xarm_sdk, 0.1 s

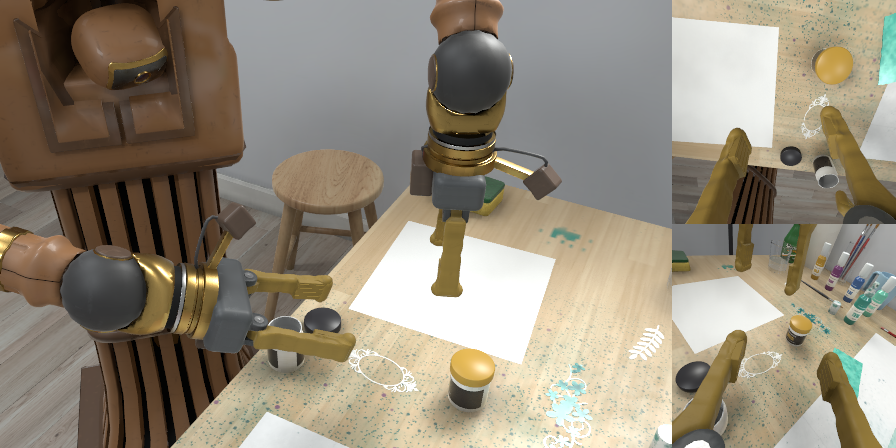R 517 185 871, 2 93 -36, 100 -2 0, 72. L 477 329 885, 0 0 -100, 93 -36 0, 71. Camera 981 66 1314, -79 22 -57, 27 96 0
right.set_servo_cartesian([517.0, 184.9, 870.9, -179.8, -68.8, 88.7])
right.set_gripper_position(612)
left.set_servo_cartesian([477.2, 328.8, 884.7, -179.8, 0.1, 68.6])
left.set_gripper_position(604)

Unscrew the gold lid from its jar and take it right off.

right.set_servo_cartesian([528.2, 205.9, 847.0, -180.0, -76.9, 78.4])
left.set_servo_cartesian([499.1, 329.5, 873.6, -179.7, 0.2, 55.6])
